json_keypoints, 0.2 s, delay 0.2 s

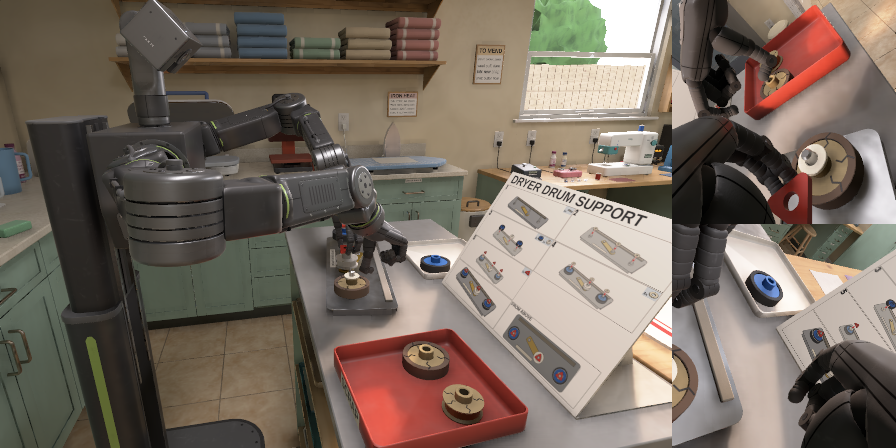R 477 -259 113, 0 0 -100, 90 44 0, 26, tips 13 13 91, 14 66 91, 5 36 62, -9 34 55, -18 33 50. L 440 -121 111, 0 0 -100, -32 95 0, 29, tips 13 -18 105, 20 -60 105, 6 -60 105, -8 -34 49, -18 -33 45. Base. Camera 257 -914 434, 19 93 -31, 98 -20 -1
{"right": {"points": [477.1, -259.4, 232.9, 456.5, -269.6, 112.9, 497.5, -249.3, 112.8], "thumb": [13.4, 12.6, 90.7], "index": [13.6, 65.7, 91.4], "middle": [5.3, 36.3, 62.5], "ring": [-8.8, 33.5, 55.1], "little": [-18.2, 32.6, 49.9]}, "left": {"points": [439.7, -121.2, 231.0, 432.3, -98.0, 111.0, 447.8, -144.6, 111.1], "thumb": [12.6, -17.9, 104.7], "index": [19.7, -59.6, 105.4], "middle": [5.6, -59.7, 104.6], "ring": [-8.0, -33.7, 49.5], "little": [-17.7, -33.3, 44.8]}, "base": [0.0, 0.0, 0.000]}

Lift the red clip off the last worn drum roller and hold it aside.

{"right": {"points": [446.6, -185.3, 222.5, 429.8, -201.3, 102.6, 463.4, -169.8, 102.5], "index": [13.6, 65.8, 91.4], "middle": [5.3, 36.6, 63.1], "ring": [-8.9, 33.6, 55.2], "little": [-17.8, 32.6, 49.5]}, "left": {"points": [439.2, -22.8, 231.6, 433.5, -6.1, 111.7, 444.4, -39.0, 111.6], "thumb": [13.5, -27.3, 102.8], "index": [19.1, -54.2, 104.5], "middle": [5.4, -55.6, 103.4], "ring": [-8.0, -34.6, 48.2], "little": [-17.7, -34.2, 43.5]}, "base": [0.2, 0.0, 0.000]}
